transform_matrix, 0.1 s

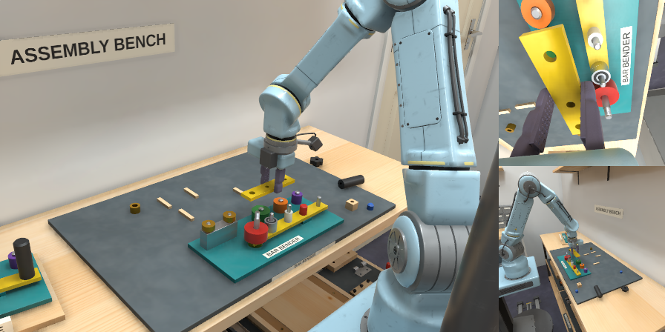R 443 -65 128, 0 1 -100, -100 0 0, 29. Base. Camera -161 614 622, 64 -63 -44, -68 -73 5
matrix: 0.004 -1.000 0.003 0.443 -1.000 -0.004 0.006 -0.065 -0.006 -0.003 -1.000 0.128; gripper: 0.029
base: 0.000 0.000 0.000

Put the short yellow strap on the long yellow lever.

matrix: 0.004 -1.000 0.003 0.441 -1.000 -0.004 0.007 -0.066 -0.007 -0.003 -1.000 0.129; gripper: 0.018
